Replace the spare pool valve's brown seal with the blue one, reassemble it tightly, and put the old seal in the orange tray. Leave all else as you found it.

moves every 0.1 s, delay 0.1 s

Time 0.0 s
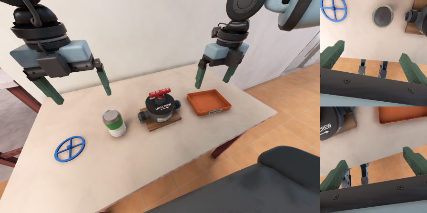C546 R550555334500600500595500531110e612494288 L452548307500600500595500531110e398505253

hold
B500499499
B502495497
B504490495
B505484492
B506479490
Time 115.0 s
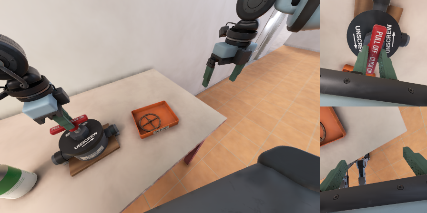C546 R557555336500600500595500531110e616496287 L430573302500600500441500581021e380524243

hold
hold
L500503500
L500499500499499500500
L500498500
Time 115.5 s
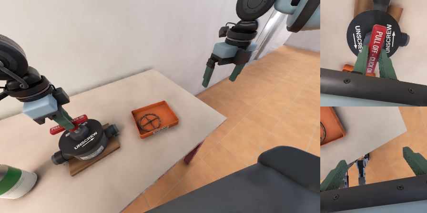C546 R557555336500600500595500531110e616496287 L430573302500600500441500581021e380524242

hold
L500501500
L500505500
L500506500
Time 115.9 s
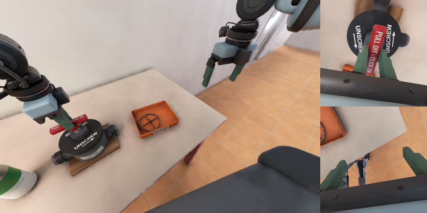C546 R557555336500600500595500531110e616496287 L430573302500600500440500580021e380524243

L500507500
L500508500
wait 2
L500503500
L500499500
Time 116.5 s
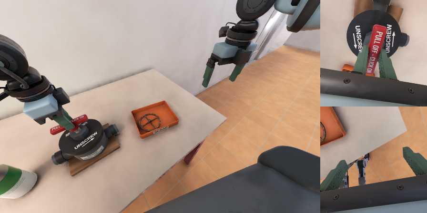C546 R557555336500600500595500531110e616496287 L430573302500600501440499580021e380524243

L500498501e501496500
L499498501e501496500
L499501501e500500500
L500505501e500503501
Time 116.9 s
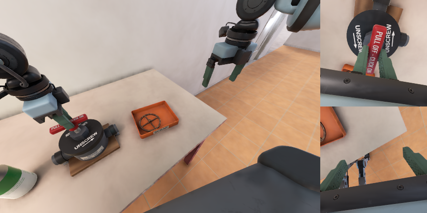C546 R557555336500600500595500531110e616496287 L430572302500600500440500580021e380523243

L500506500e499501499
L500505500
hold
hold
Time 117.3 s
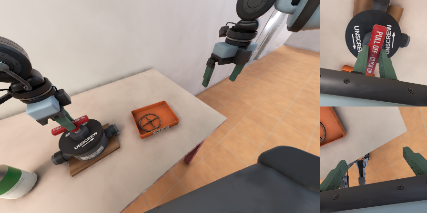C546 R557555336500600500595500531110e616496287 L430574302500600500440500580021e380524243

L500500500
hold
L500501500
L500503500
L500506500
L500509500
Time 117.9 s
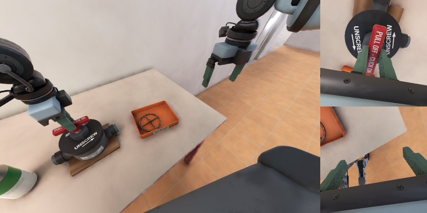C546 R557555336500600500595500531110e616496287 L430575302500600500440500580021e380524243

L500511500
L500515500
L500518500
hold
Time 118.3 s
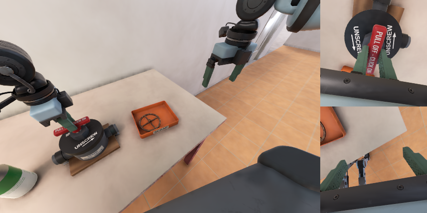C546 R557555337500600500595500531110e616496287 L430576303500600501440499580021e380525243

hold
L500513500
L500508500
L500505500
L500503500
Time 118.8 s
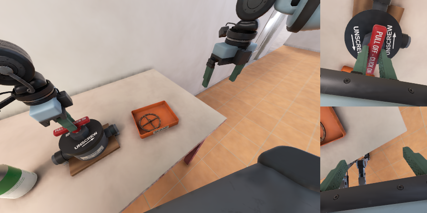C546 R557555336500600500595500531110e616496287 L430576302500600500440500580021e380525243

L500502500
hold
hold
L500500500
L500497500
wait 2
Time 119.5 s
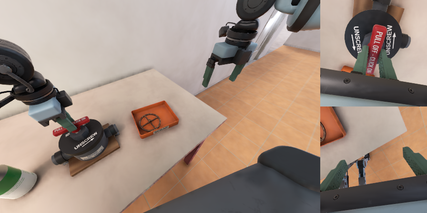C546 R557555336500600500595500531110e616496287 L430576302500600500440500580021e380525243

hold
L500500500500500500540
L500500500500500500540
L500494500500500500540
L499485499500500500538
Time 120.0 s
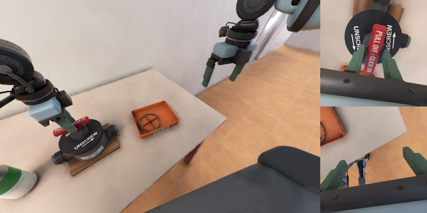C546 R557555336500600500595500531110e616496287 L430576302500600500440500580042e380525243

L498471497
L496460494
L490460485e496483485
L484467478e491486477
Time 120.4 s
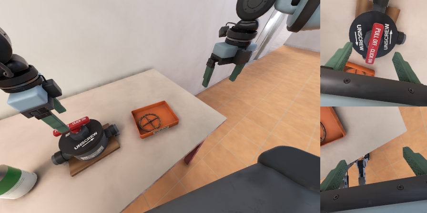C546 R557555336500600500595500531110e616496287 L429564301500600500440500580080e380520241

L485480479
L490491485
L495497493
L498499498
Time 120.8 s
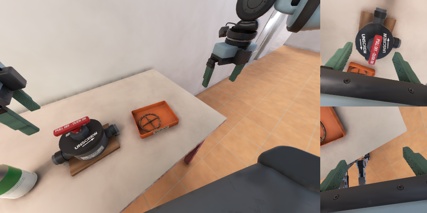C546 R557555336500600500595500531110e616496287 L423554293500600501440500580080e377517233

L500500500
hold
hold
hold
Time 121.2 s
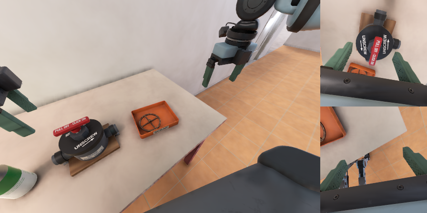C546 R557555336500600500595500531110e616496287 L423553292500600500440500580080e377517232

hold
hold
hold
hold
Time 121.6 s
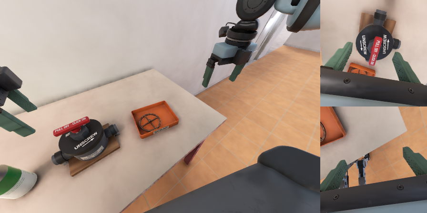C546 R557555336500600500595500531110e616496287 L423553292500600500440500580080e377517232

done
